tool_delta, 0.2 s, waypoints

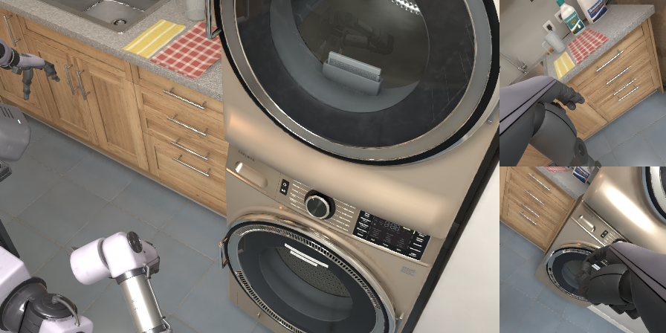R -246 1083 673, 0 100 0, 55 0 84, 0, tips 33 78 95, 26 110 121, 5 40 64, -11 38 59, -27 36 55. L -653 1083 1356, 0 100 0, -55 0 -84, 96, tips 15 12 123, 26 -105 124, 5 -106 125, -16 -106 122, -40 -102 103. Base. Camera 2175, 1 73 68, 100 -1 0

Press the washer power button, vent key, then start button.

R498502499500500500500t500500500i500500500m500500500r500500500l500500500 L502498500500500500500 B534478473
